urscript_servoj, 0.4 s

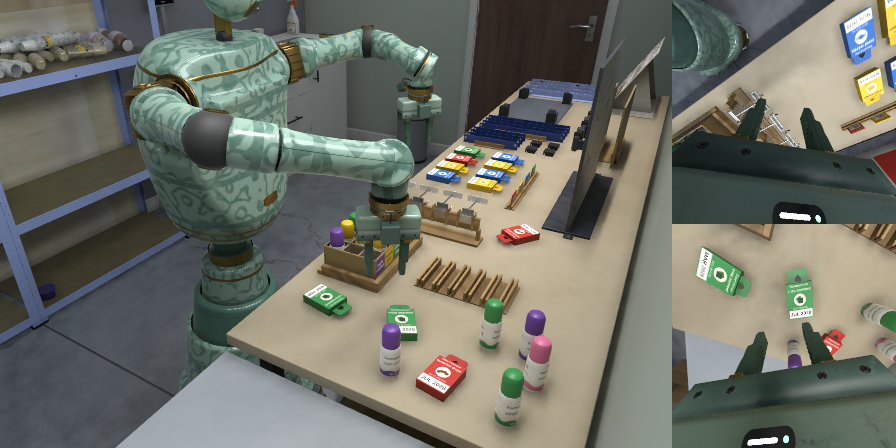R joints 105 34 -111 79 -105 91 -104, 554 -224 153, -2 2 -100, 87 49 -1, 50. L joints 109 72 -104 116 125 -105 27, 410 359 190, 1 2 -100, 76 65 2, 50. Torso joints 354. Base. Camera 858 -1004 697, -41 78 -48, 89 45 -2
servoj([1.8292, 0.5994, -1.9308, 1.3780, -1.8343, 1.5864, -1.8205]) # right
rq_move(140) # right
servoj([1.9018, 1.2632, -1.8179, 2.0261, 2.1798, -1.8413, 0.4769]) # left
rq_move(140) # left
set_torso([0.354])
set_base([0.000, 0.000, 0.0000])

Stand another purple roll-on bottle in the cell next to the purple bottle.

servoj([1.7872, 0.5851, -1.9553, 1.0307, -1.7833, 1.6110, -2.1010]) # right
set_base([0.000, 0.000, 0.0002])
